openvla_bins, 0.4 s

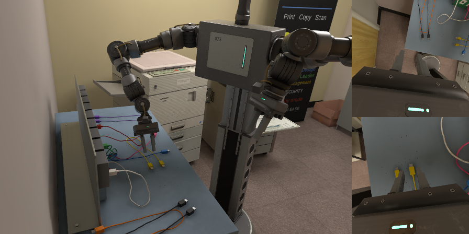R -122 151 1302, 17 98 -10, -92 12 -38, 32. L 239 46 869, -37 89 27, -37 -41 83, 32. Base. Camera 789, 6 -90 -43

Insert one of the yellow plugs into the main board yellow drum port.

127 141 134 128 128 128 74 128 128 128 128 128 128 74 128 128 128
